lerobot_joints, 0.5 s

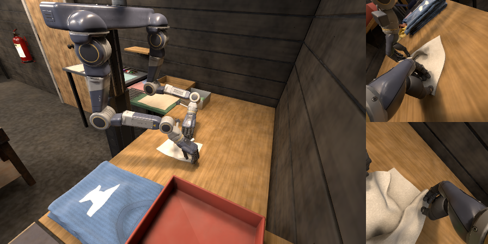R joints -33 -2 9 85 -8 -44 13, 447 -55 818, 5 1 -100, 97 25 5, 16, tips 15 32 124, 21 62 125, 4 63 126, -13 63 122, -27 65 110. L joints 18 -6 -11 89 38 -83 -92, 336 110 818, 1 -4 -100, -17 98 -4, 21, tips 15 -29 124, 21 -65 125, 4 -65 125, -13 -66 121, -28 -68 110. Torso joints 711. Base. Camera 674 -651 1469, -36 75 -55, 89 46 5
{"right_j1.pos": -33.2, "right_j2.pos": -1.6, "right_j3.pos": 9.4, "right_j4.pos": 85.2, "right_j5.pos": -8.0, "right_j6.pos": -44.2, "right_j7.pos": 12.9, "right_grip.pos": 16, "right_thumb_x.pos": 14.6, "right_thumb_y.pos": 31.5, "right_thumb_z.pos": 124.3, "right_index_x.pos": 21.1, "right_index_y.pos": 61.9, "right_index_z.pos": 125.3, "right_middle_x.pos": 4.0, "right_middle_y.pos": 62.7, "right_middle_z.pos": 125.5, "right_ring_x.pos": -12.7, "right_ring_y.pos": 62.8, "right_ring_z.pos": 122.0, "right_little_x.pos": -27.4, "right_little_y.pos": 65.2, "right_little_z.pos": 109.6, "left_j1.pos": 17.8, "left_j2.pos": -6.0, "left_j3.pos": -11.3, "left_j4.pos": 89.3, "left_j5.pos": 38.3, "left_j6.pos": -82.5, "left_j7.pos": -91.5, "left_grip.pos": 22, "left_thumb_x.pos": 14.7, "left_thumb_y.pos": -29.0, "left_thumb_z.pos": 124.2, "left_index_x.pos": 20.8, "left_index_y.pos": -65.0, "left_index_z.pos": 125.5, "left_middle_x.pos": 4.3, "left_middle_y.pos": -65.3, "left_middle_z.pos": 125.1, "left_ring_x.pos": -12.7, "left_ring_y.pos": -66.0, "left_ring_z.pos": 121.4, "left_little_x.pos": -27.9, "left_little_y.pos": -68.2, "left_little_z.pos": 109.5, "t1.pos": 711.5, "forward.pos": 0.0, "left.pos": 0.0, "turn_left.pos": 0.0}

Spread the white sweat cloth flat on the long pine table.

{"right_j1.pos": -33.4, "right_j2.pos": -1.0, "right_j3.pos": 8.7, "right_j4.pos": 84.5, "right_j5.pos": -13.4, "right_j6.pos": -45.6, "right_j7.pos": 21.5, "right_grip.pos": 17, "right_thumb_x.pos": 14.7, "right_thumb_y.pos": 31.1, "right_thumb_z.pos": 124.2, "right_index_x.pos": 21.1, "right_index_y.pos": 62.1, "right_index_z.pos": 125.1, "right_middle_x.pos": 4.0, "right_middle_y.pos": 63.2, "right_middle_z.pos": 125.1, "right_ring_x.pos": -12.7, "right_ring_y.pos": 62.7, "right_ring_z.pos": 122.0, "right_little_x.pos": -27.4, "right_little_y.pos": 65.7, "right_little_z.pos": 109.5, "left_j1.pos": 20.6, "left_j2.pos": -14.5, "left_j3.pos": -8.6, "left_j4.pos": 95.3, "left_j5.pos": 37.6, "left_j6.pos": -76.7, "left_j7.pos": -88.2, "left_grip.pos": 24, "left_thumb_x.pos": 15.4, "left_thumb_y.pos": -27.8, "left_thumb_z.pos": 124.3, "left_index_x.pos": 20.8, "left_index_y.pos": -65.0, "left_index_z.pos": 125.5, "left_middle_x.pos": 4.4, "left_middle_y.pos": -64.9, "left_middle_z.pos": 125.4, "left_ring_x.pos": -12.7, "left_ring_y.pos": -66.1, "left_ring_z.pos": 121.3, "left_little_x.pos": -27.9, "left_little_y.pos": -67.8, "left_little_z.pos": 109.5, "t1.pos": 711.1, "forward.pos": 0.0, "left.pos": -0.1, "turn_left.pos": 0.0}
